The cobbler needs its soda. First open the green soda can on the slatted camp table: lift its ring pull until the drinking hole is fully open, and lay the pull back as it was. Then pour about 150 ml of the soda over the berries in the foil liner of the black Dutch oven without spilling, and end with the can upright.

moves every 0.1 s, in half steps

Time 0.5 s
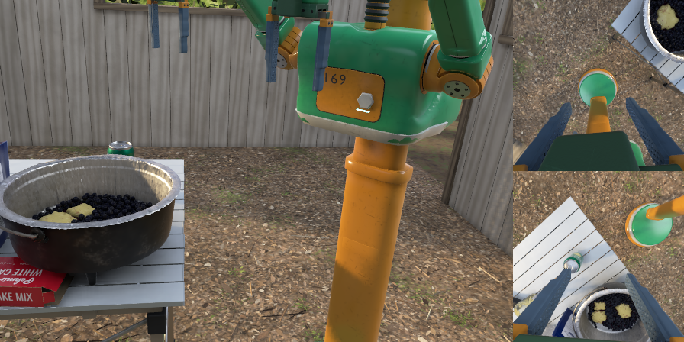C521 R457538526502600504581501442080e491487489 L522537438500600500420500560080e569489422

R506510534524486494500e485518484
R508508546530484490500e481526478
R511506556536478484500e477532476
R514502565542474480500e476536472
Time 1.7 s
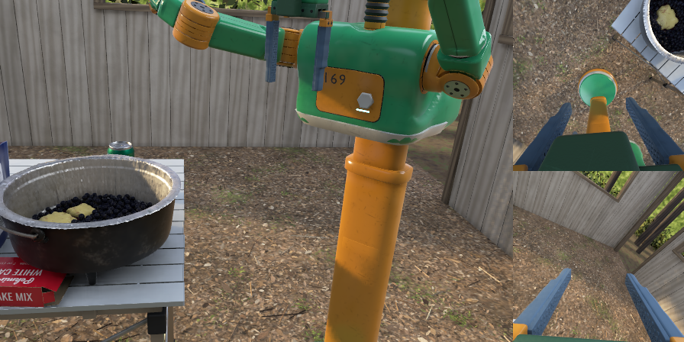C521 R463516564525525594585448491080e479518473 L522537438500600500420500560080e569489422

R481370499570478394500e494606493 Le497502501
R466368472572486388500e499608502
R449374442574498383500e507610511
R435388413578510380500e513610522
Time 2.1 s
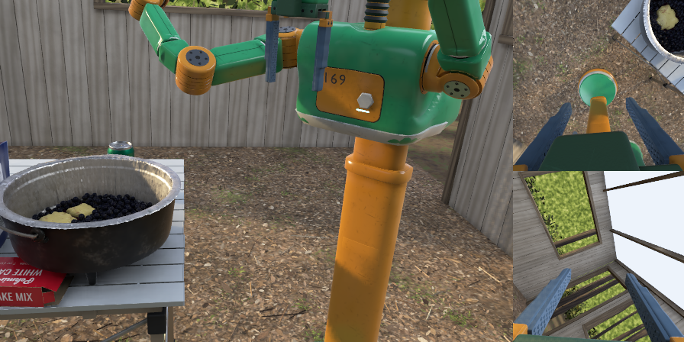C521 R456492559513467593535414464080e479539473 L522537438500600500420500560080e569489422

R420412389582522379500e522610532
R411442368588532381500e529606541
R403476354592540387500e537600550
R401512349598548394500e542590559
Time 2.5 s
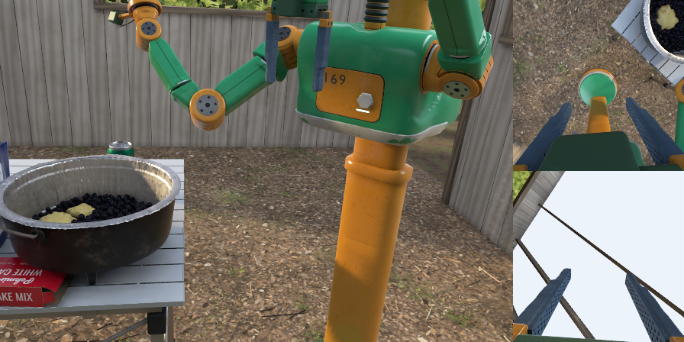C521 R438479534478421557459454421080e484560480 L522537438500600500420500560080e569489422

R403548350604552400500e545580566
R411584357607554410500e550572572
R423614370611554420500
R435638390617550429500
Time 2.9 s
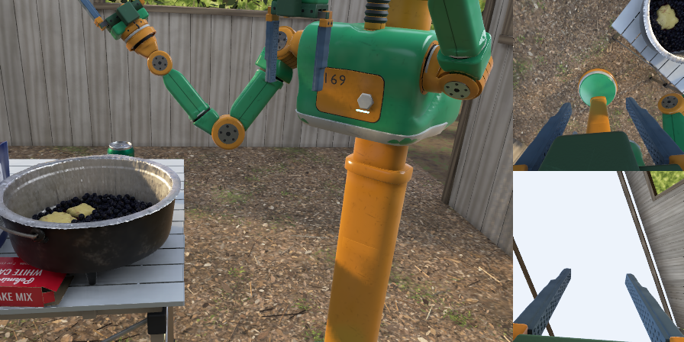C521 R417498501433426507432558455080e495575493 L522537438500600500420500560080e569489422

R446662411615542433500
R455692432605530431500
R472714462596524427500e559516571
R491710501595526431500e554506567
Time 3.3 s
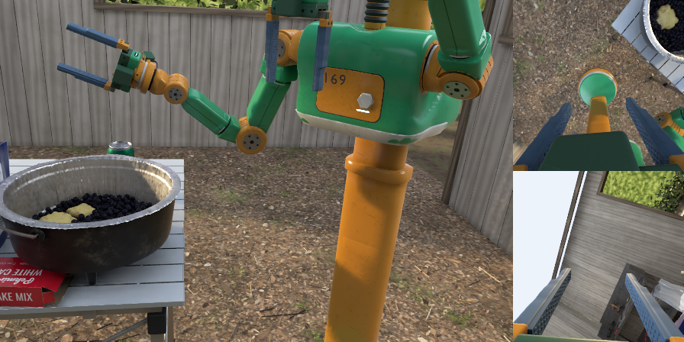C521 R409539490405473485469591527080e507581509 L522537438500600500420500560080e569489422

R510684540595526440500e547498569
R526654568594526450500e539490566
R536626580587522456500e535486560
R541602584579520460500e530484552
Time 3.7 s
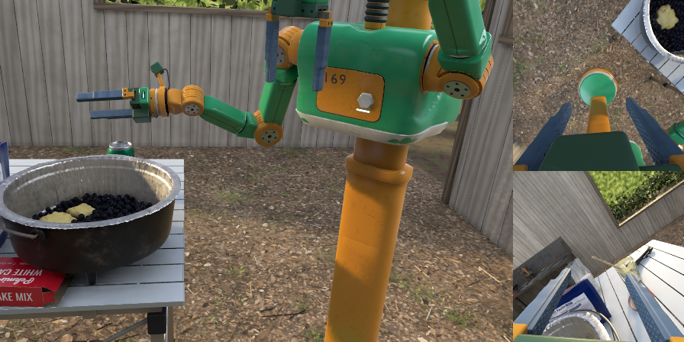C521 R413567501401509496503564577080e517580522 L522537438500600500420500560080e569489422

R542582580571518465500e523482545
R543562574563514470500e520482538
R539546566553512473500e517484530
R534532556541510477500e512486524
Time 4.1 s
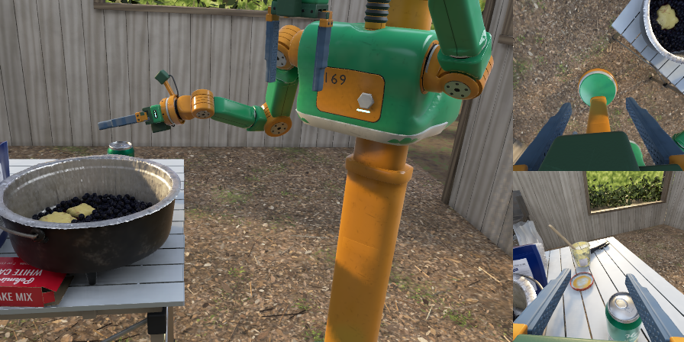C521 R422582519406530517523515596080e522576531 L522537438500600500420500560080e569489422

R528522545530508483500
R520514531521506489500
R511506517513504494500
R504500506
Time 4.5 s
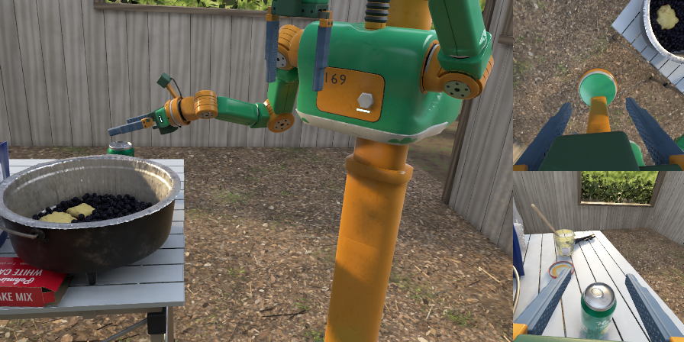C521 R426585524409534525526500596080e524574533 L522537438500600500420500560080e569489422

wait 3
R504498500
hold
R504498500
hold
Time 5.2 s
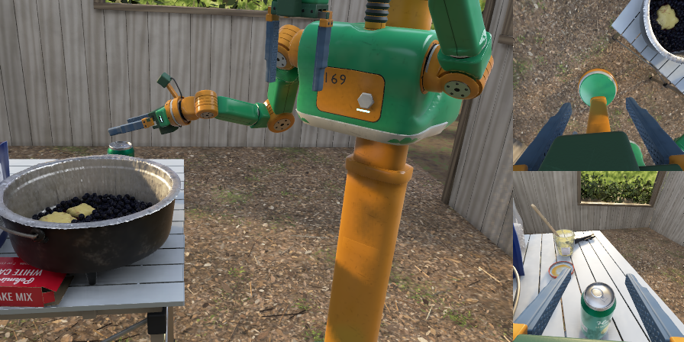C521 R426584524409534525527500596080e524574533 L522537438500600500420500560080e569489422

hold
hold
R500528504500508496500
R500560506497516492500
R496584509497522490500
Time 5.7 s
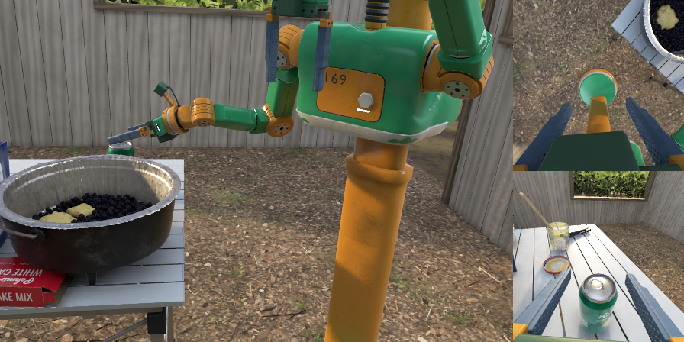C521 R425593525413537531534500594080e523576530 L522537438500600500420500560080e569489422

R495594509497524490500
R488590510497520492500
R481578512498512495500
R480556514497506497500
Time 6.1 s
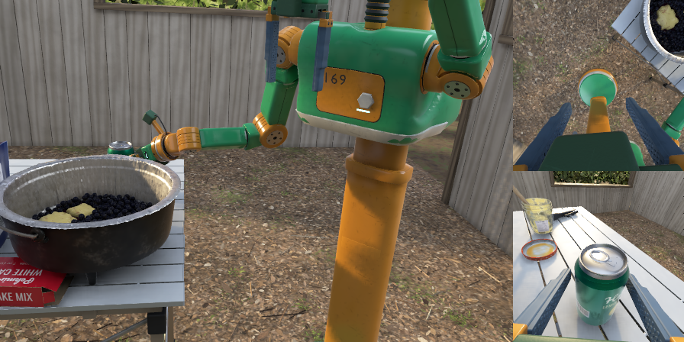C521 R422611527419542541545500589080e519581521 L522537438500600500420500560080e569489422

R485536511
R493516508
hold
hold
hold
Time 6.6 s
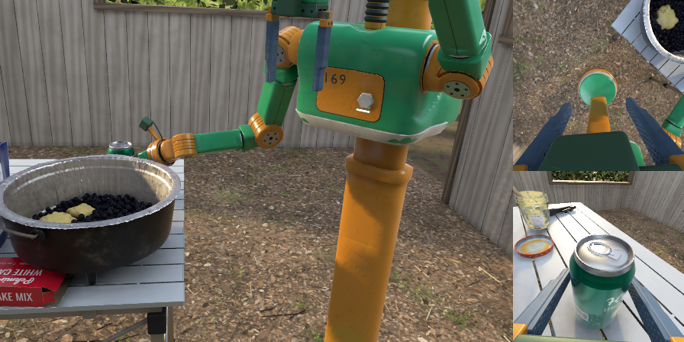C521 R420614529419543541545500589080e516581520 L522537438500600500420500560080e569489422

R502500501500500500460
R502500501500500500460
R503498499500500500460
R503498499500500500490
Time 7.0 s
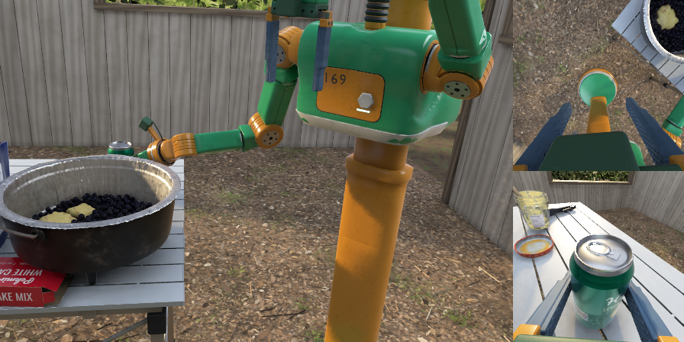C521 R420614529419543541546500589065e516581520 L522537438500600500420500560080e569489422

R503498499500494500490
R501496498500482500490
R501494496500472500500
R500494494502466501500
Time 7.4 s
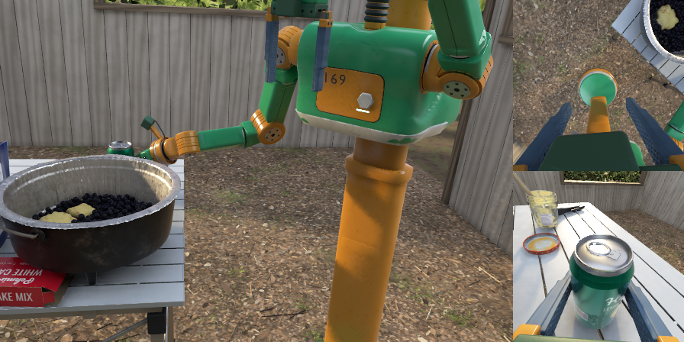C521 R420614528415543532535500594065e518579525 L522537438500600500420500560080e569489422

R502496494502462501500
R502498494500460500500
R502498494500462500500
R502500494500462500500
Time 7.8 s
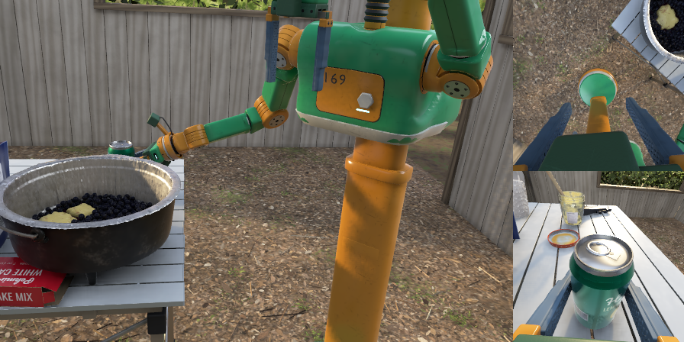C521 R419613527410543507508500600064e520572537 L522537438500600500420500560080e569489422

R503502493500462500500
R505502493500464500500
R504502495500474500516
hold
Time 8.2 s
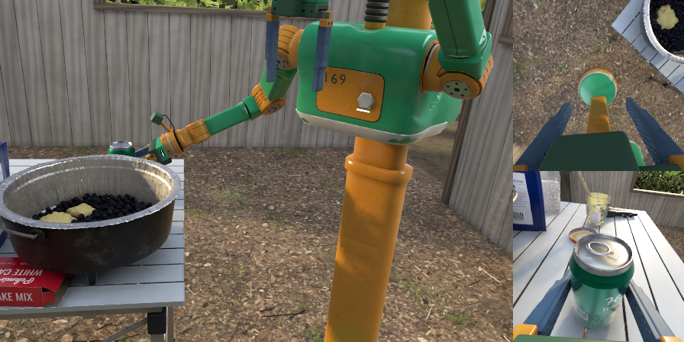C521 R420614525411542485483500599079e518565543 L522537438500600500420500560080e569489422

hold
R502500501
R501500503500508500500
R500498504500522500500
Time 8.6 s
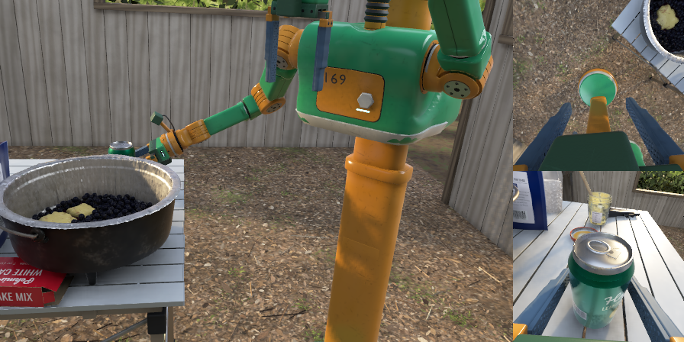C521 R419614525411542485484500599080e518566543 L522537438500600500420500560080e569489422

R500498504502532501500
R502498505502536501500e512540457
R502498505500538500500
R503498508500540500500
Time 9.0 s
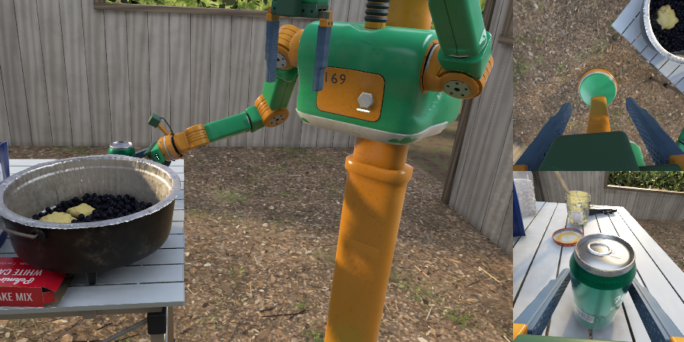C521 R419614527410543508509500600080e520573535 L522537438500600500420500560080e569489422

R503498508500538500500
R503498508500536500500
R502498505500526500500
R502498501499514502500
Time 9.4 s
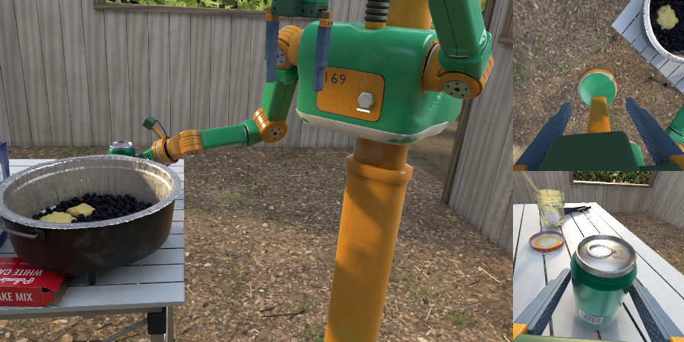C521 R420614528415543530533500594080e519579525 L522537438500600500420500560080e569489422

hold
hold
hold
R503498503500500500492
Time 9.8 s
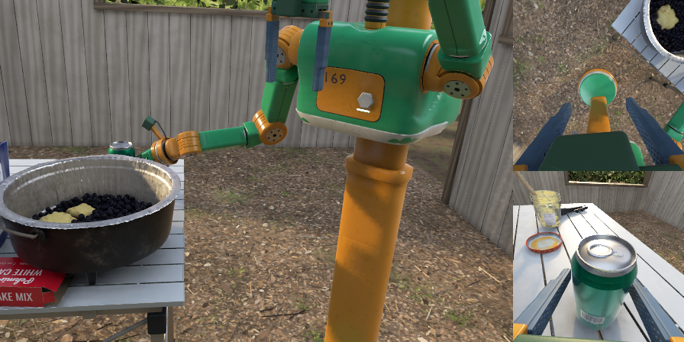C521 R420614528415542532535500594080e519579523 L522537438500600500420500560080e569489422

R504498506500500500460
R504498506500500500460
R503500503500500500490
R504500501500500500490
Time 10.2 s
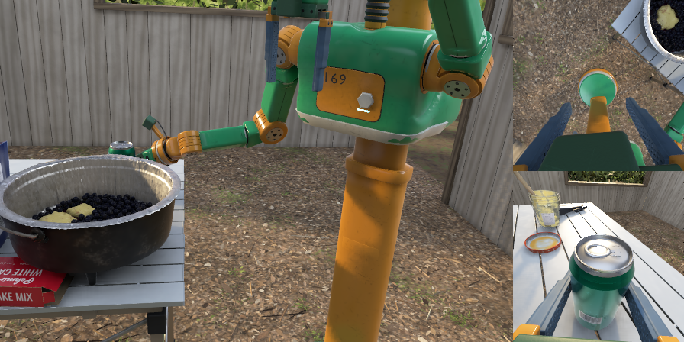C521 R420614529415543532535500594065e519579524 L522537438500600500420500560080e569489422

R502500501500500500490
hold
hold
hold
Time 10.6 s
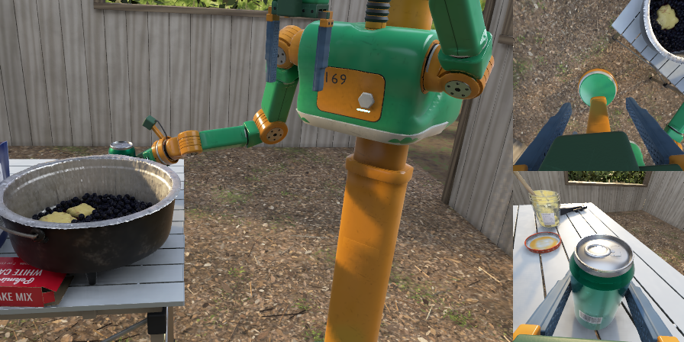C521 R420614529415543532535500594065e519579524 L522537438500600500420500560080e569489422

hold
R510486495500492500500
R519472488500482500500
R529464479500474500500
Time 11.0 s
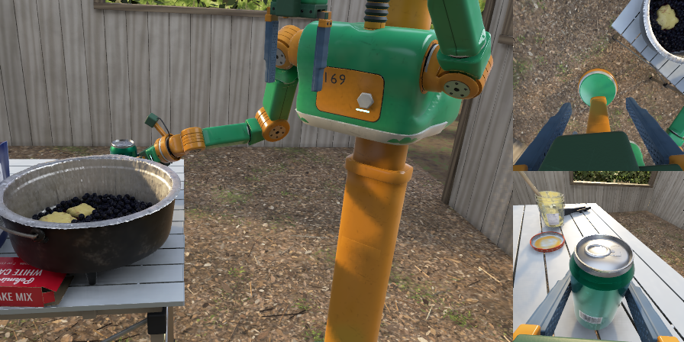C521 R422612528414543527529500596065e522577528 L522537438500600500420500560080e569489422

R538466474500468500500
R542478469499464502500
R541490466499460502500
R541498466500460500500
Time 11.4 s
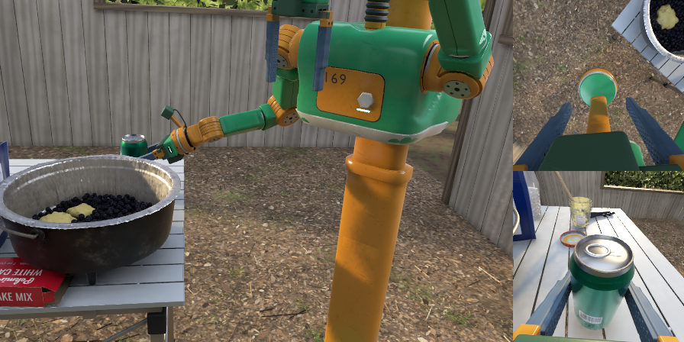C521 R429607522410543505505500600065e529570538 L522537438500600500420500560080e569489422

R542498467500460500500
R545500466500462500500
R548500463500462500500
R552500460500462500500
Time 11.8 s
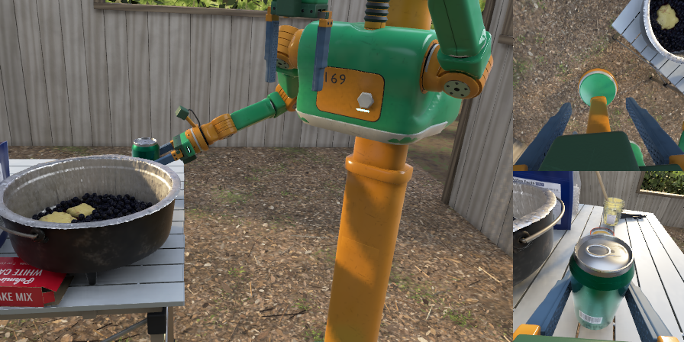C521 R438607515412543480478500598065e534562545 L522537438500600500420500560080e569489422

R553498456499460502500
R556498455499460502500
R556498455500460500500
R556498455500460500500
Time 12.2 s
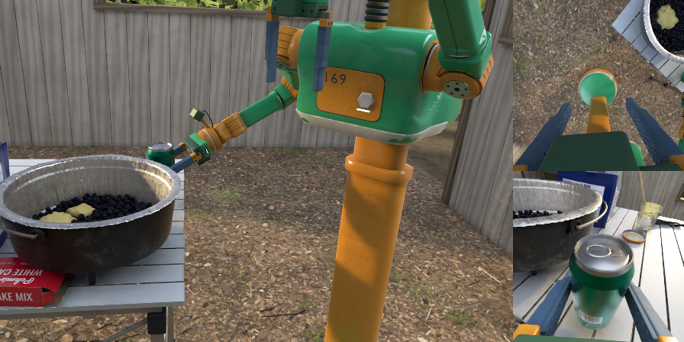C521 R447607507419542459455500589065e538556548 L522537438500600500420500560080e569489422

R556498453500460500500e506486507
R559500452498460499500e511498498
R563502451498460499500e512500496
R565500448500460500500e507500498
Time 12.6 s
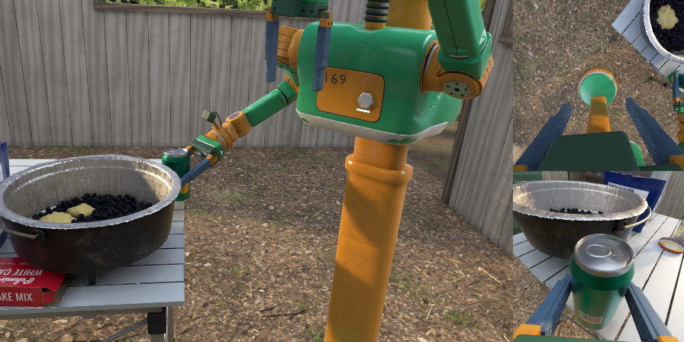C521 R461608496436542436430500571065e540554548 L522537438500600500420500560080e569489422

R564498445500460500500e502498501
R565498441500460500500e497500501
R568498438500460500500
R569498436500460500500
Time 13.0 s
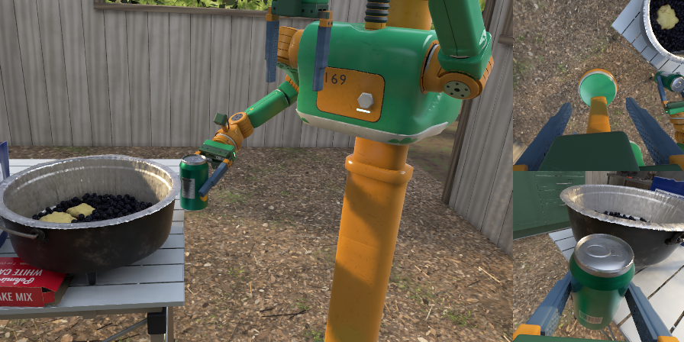C521 R474608484455543422413500550065e540554548 L522537438500600500420500560080e569489422

R572498435498460499500
R572498433498460499500
R572498433499460502500
R573498431499458502500
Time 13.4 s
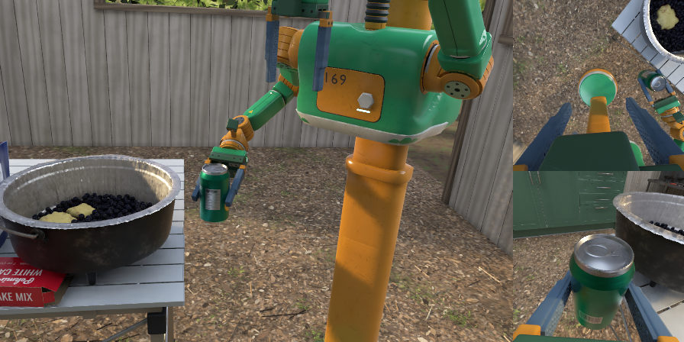C521 R488608471478543412403500524065e534554550 L522537438500600500420500560080e569489422

R572498433500460500500 L504504500500500500493
R572498433500460500500 L506518496499504502500
R571498431500460500500 L511536489496506505481
R573498427500460500500 L515558482493508508500
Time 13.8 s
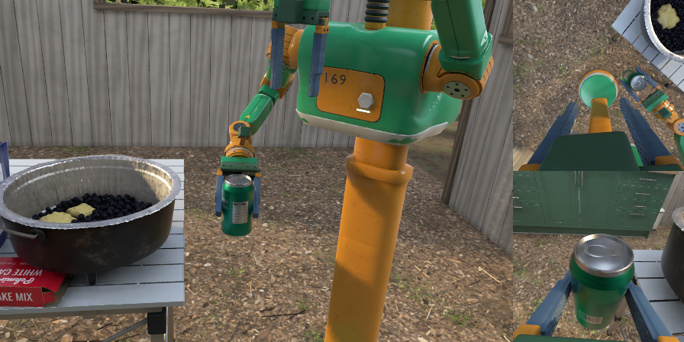C521 R502608457503543410400500496065e521557549 L523541437498600499421499562060e571489420

R571496426500460500500 L519574477492512510487
R569496426500460500500e408532448 L523584474492514510500
R566498427500460500500e435544435 L523586474491514507486
R567498425500460500500 L523586474490514509500
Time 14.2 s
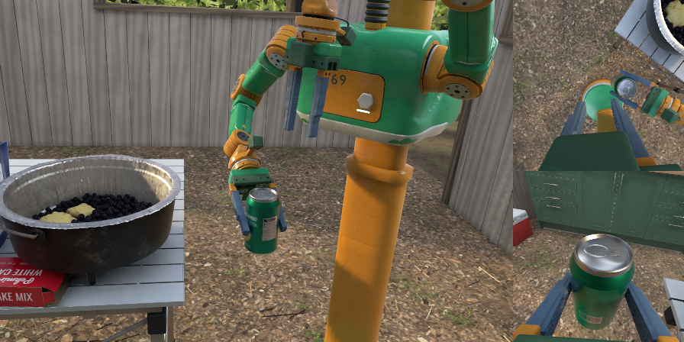C521 R516608441528543414405500469065e503564539 L527558432492599493427499569033e575493412

R567498425499460502500 L522586476490514509488e510514478
R564498426499462502500 L521582478490514509500
R558498432499466502500 L519572479493512508495
R547498445499472502500 L516556487495510507500
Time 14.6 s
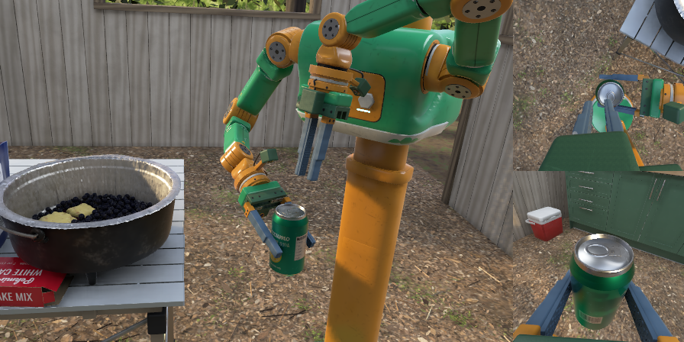C521 R529609426550543425417500445065e501575521 L530575427485598487434499575016e577496407

R534498461500480500500 L512540492496506505500
R519496479500488500500 L508520497497504501500
R507496494 L504506500
hold
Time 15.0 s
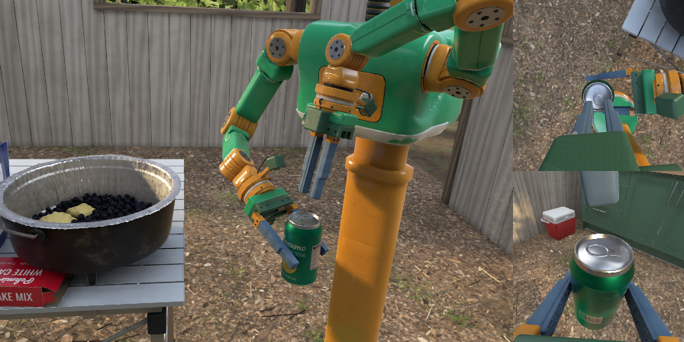C521 R534608420557543430422500437065e500577513 L532581426483597486437500578016e577498406

hold
hold
hold
R502500501
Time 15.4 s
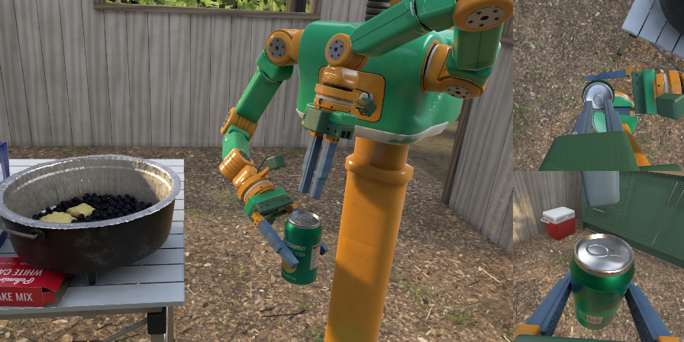C521 R534608420557543430422500437065e500577513 L532581426483598486437500578016e577498406

R501502503
hold
R500500500
hold
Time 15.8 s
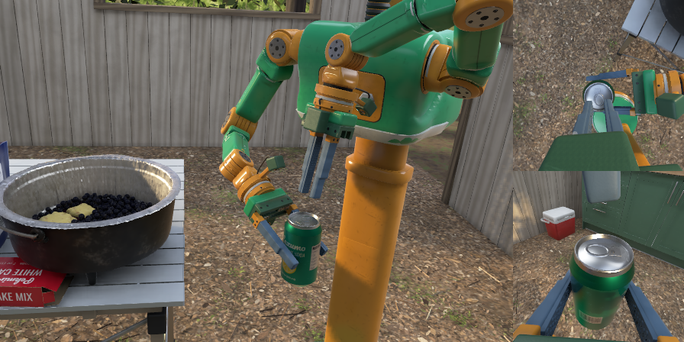C521 R534609420557543430422500437065e500577513 L532581426483598486437500578016e577498406

hold
L504516501499500502500
L506532502
L505540504497500501500
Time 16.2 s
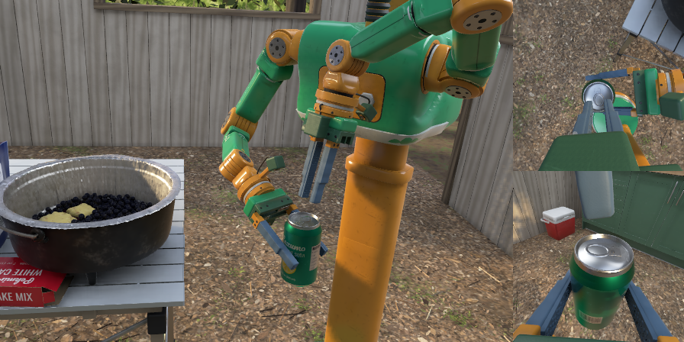C521 R534609420557543430422500437065e500577513 L532584426482597486437500578016e575500406

L503536503497500503500
L503522503
hold
L502500501
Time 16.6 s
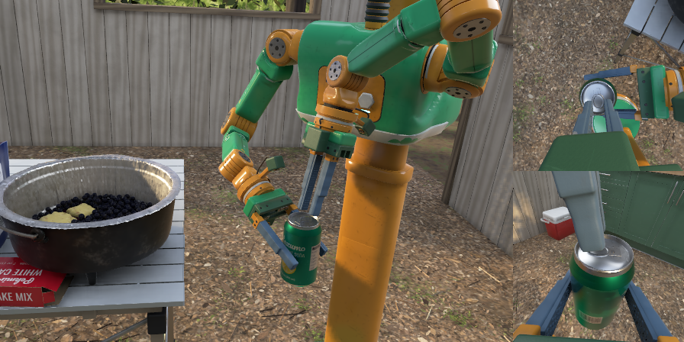C521 R533609420557543430422500437065e500577513 L532589426481597484437500578016e572502406

hold
L502502501
L502508501
L501516498501500498500
